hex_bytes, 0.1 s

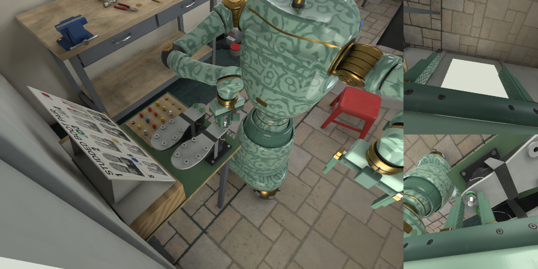R 71 676 526, 0 100 0, -90 0 -44, 26. L 343 524 215, 0 100 0, 69 0 -73, 110. Base. Camera 830, -2 82 58, 100 2 0

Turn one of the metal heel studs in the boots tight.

80080080080380057BC49800800800800800800000800800800
